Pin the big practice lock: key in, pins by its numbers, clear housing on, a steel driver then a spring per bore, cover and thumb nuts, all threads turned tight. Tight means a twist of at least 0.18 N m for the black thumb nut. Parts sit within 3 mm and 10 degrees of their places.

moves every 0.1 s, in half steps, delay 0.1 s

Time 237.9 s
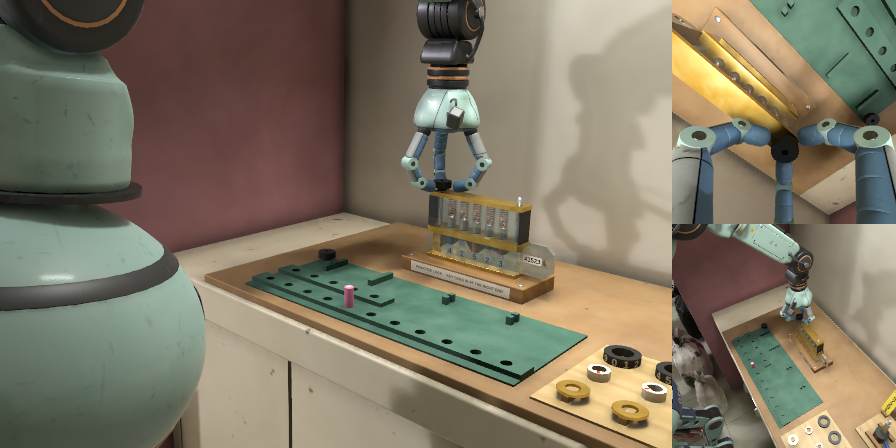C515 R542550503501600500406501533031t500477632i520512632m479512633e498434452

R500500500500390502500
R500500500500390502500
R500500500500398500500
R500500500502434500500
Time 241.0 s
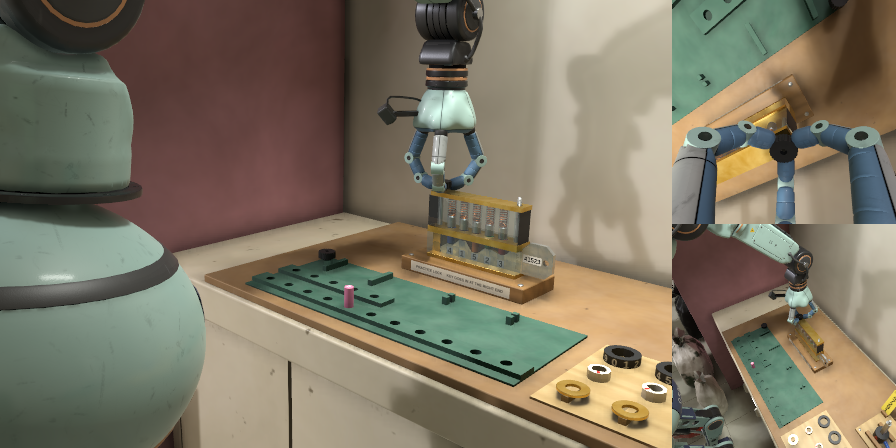C515 R541550504501600500546500589021t500482631i516508632m485511632e498434452

R502500496500610500500
R502498496500610498500
R502498496500610498500i489496494m508491494
R500498496500610498500
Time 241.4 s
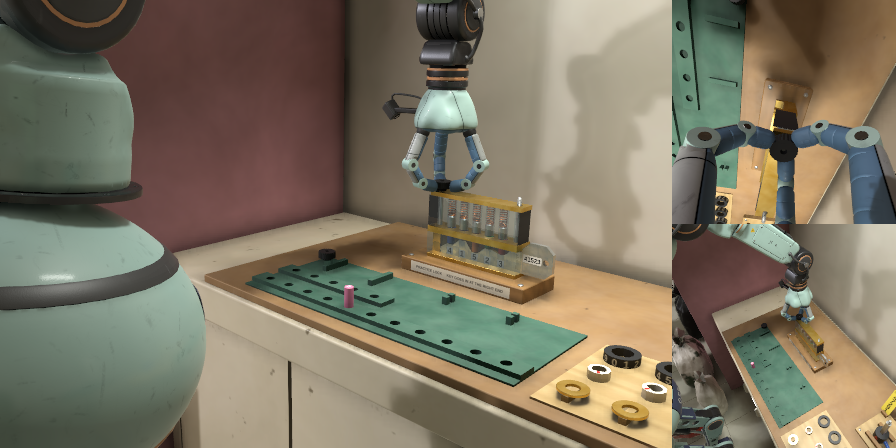C515 R542550504500600500596500527021t500481632i516508632m485511632e498434452

R500498496500612498500i488496493
R500498496500610500500
R500498496500610500500
R500498496500610498500
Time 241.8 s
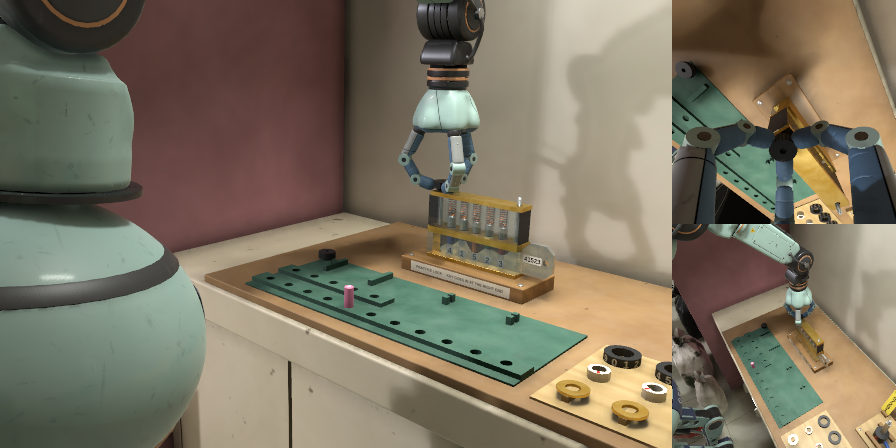C515 R542550504500600500585500448021t500481632i515508632m485509632e498434452

R500498498500610498500
R498498498500610498500
R498498498500612500500
R500498498500610500500i490496493m509494493
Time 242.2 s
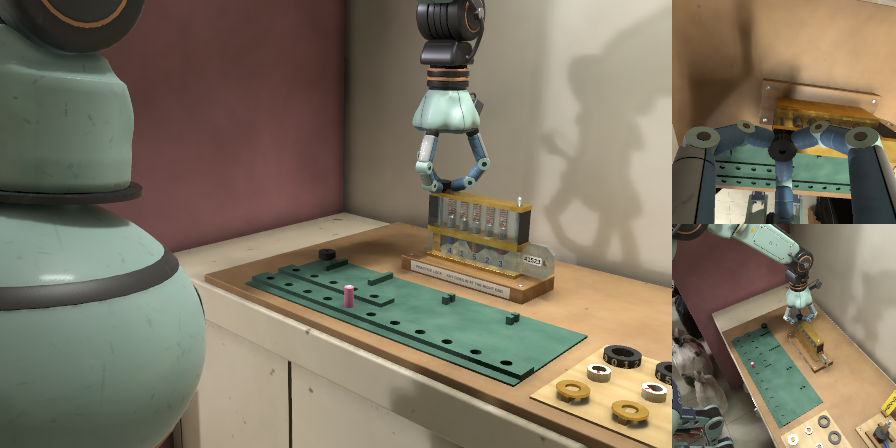C515 R542550504500600500519500402020t500481632i515508632m484509633e498434452

R500498498500610498500
R500498500500602498500
R500498500500566500500
hold
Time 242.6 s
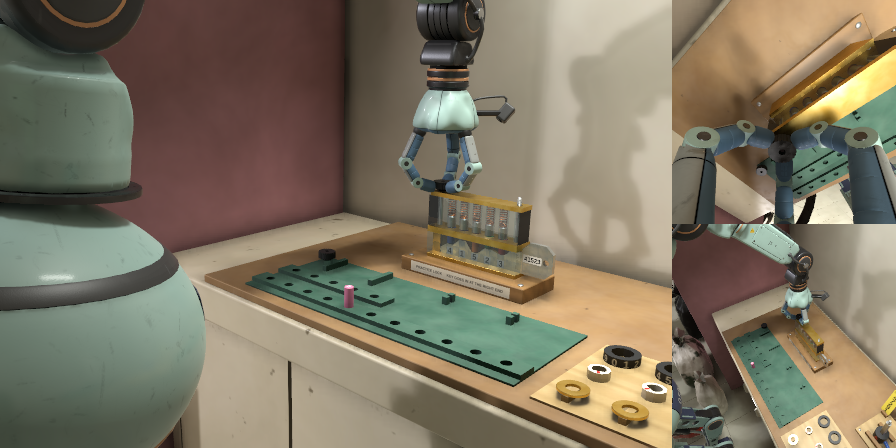C515 R542550503500600500453500412021t500481632i514508631m484510633e498434452

R500498500
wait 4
R500496500t500507496i491496495m510494493
hold
hold
R500496500500496500500t500505497i493497496m508495495
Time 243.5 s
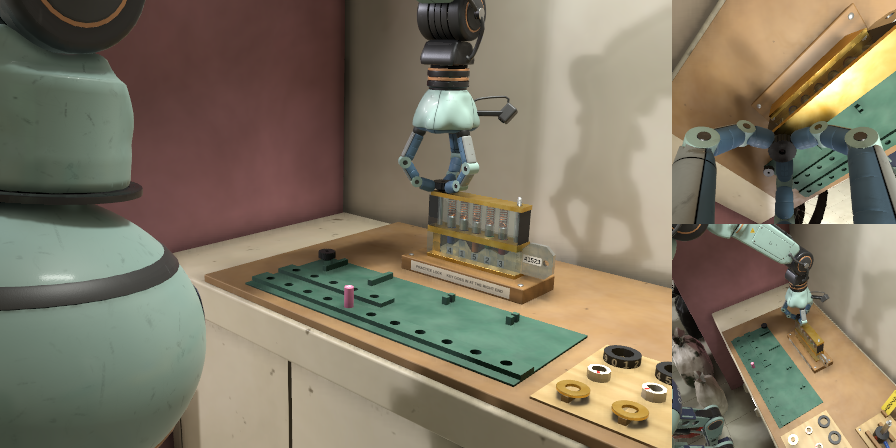C515 R542550503500600500452500412021t500481632i515508632m484510633e498434452

R500498500500492500500t500502499i497499498m503498498
R500498500500486500500t500499500i501500500m499500500
R500498500500474500500t500496500i503501500m498501500
R500498500500442500500t500496500i503501499m497502499
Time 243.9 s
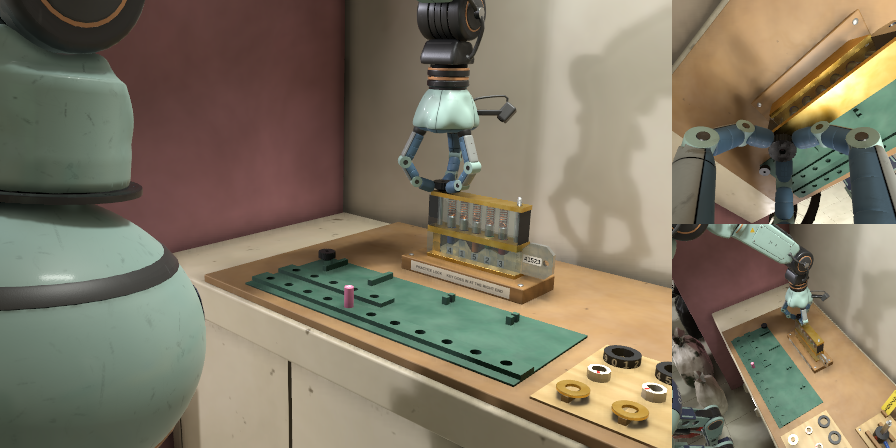C515 R542550503500600500462500407025t500479632i516509632m482510634e498434452

R500500500500408500500
R500500498500392502500t500499500
R500500498500390502500i502502500
R500500500500390500500i502502501
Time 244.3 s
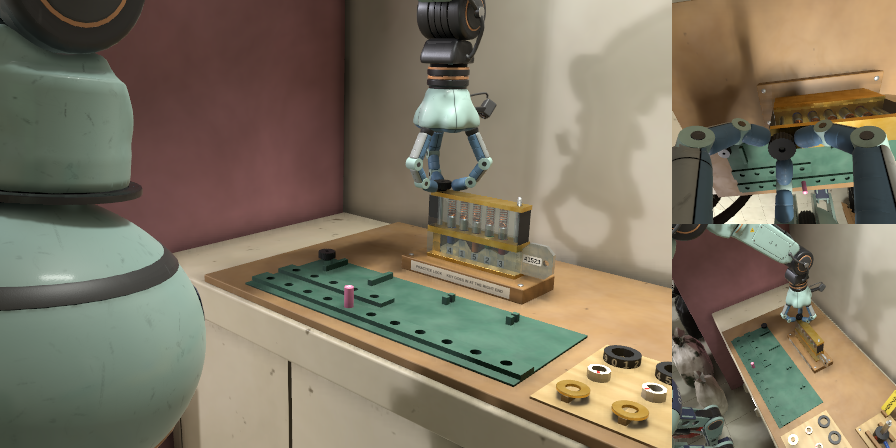C515 R542550503500600500525500403029t500476632i518510631m480512632e498434452

R500500500500390500500
R500500500500390502500t500500501
R500500500500388502500
R500500500500388502500
